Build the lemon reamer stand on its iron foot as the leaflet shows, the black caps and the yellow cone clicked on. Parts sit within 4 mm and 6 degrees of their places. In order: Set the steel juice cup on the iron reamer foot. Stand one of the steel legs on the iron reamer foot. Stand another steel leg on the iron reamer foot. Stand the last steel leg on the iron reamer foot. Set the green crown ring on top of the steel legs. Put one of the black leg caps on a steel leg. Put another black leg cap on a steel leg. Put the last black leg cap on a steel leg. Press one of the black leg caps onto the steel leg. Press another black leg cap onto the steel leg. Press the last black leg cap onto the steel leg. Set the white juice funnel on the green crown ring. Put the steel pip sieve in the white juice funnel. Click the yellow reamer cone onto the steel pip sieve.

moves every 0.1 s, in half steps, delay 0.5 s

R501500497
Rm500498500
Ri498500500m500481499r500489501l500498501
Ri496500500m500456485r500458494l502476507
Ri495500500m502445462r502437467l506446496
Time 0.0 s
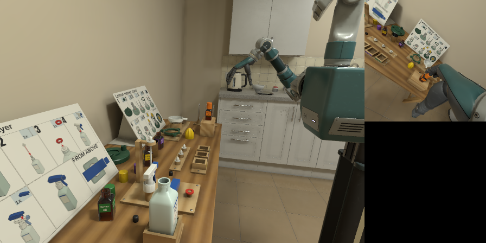C516 R579524539501600500401501517096t515488623i521606624m504606625r487607622l472604602e660532542

Rm502460457r503450448l507439468
Ri498500500m502483470l505462455
Rm501496487l501489465
Rm500499494l500500486
Rm500500495r500501495l501500495
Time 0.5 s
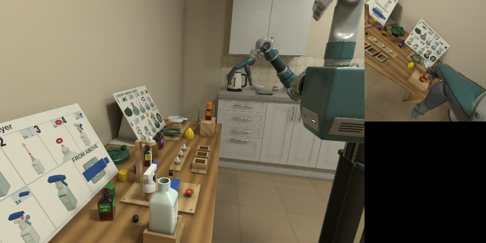C516 R579524539501600500401501517091t515488623i519605624m504583622r487589622l472597606e660532542

Rl501501497
R499500498r500500498l501500499
R497502499498502501500r500500499l500501499
R496508497
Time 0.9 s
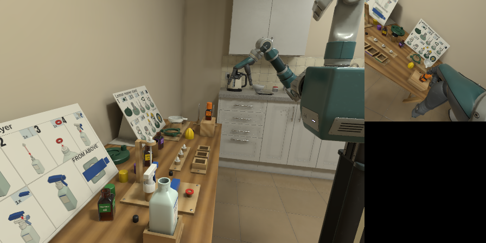C516 R579524539501600500401501517072t515488623i516605624m506544579r490539571l479538566e660532542

R495512498496504500500e501512497
R493514499493504499500e493518499
R491516500493506499500e493520499
R488522499493506499500e496520497
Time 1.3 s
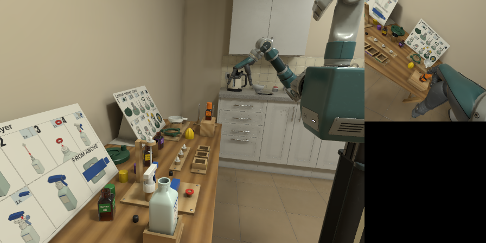C516 R579524539501600500401501517072t515488623i515605624m506544574r490540567l479538560e660532542

R487524497491506500500e498524496
R483528497489506501500e494526496
R480530497487506502500e487530496
R476534492487506500500e487532496
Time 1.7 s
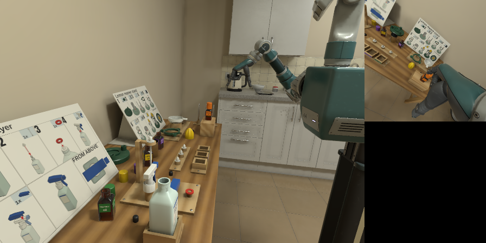C516 R578526539500600496402501519072t515488623i515606624m506544574r490540566l479539560e659534542

R474536489487508500500e484532495
R470538486487508500500e482534496
R467538483487506500500e478536496
R462540479487504500500e473536496
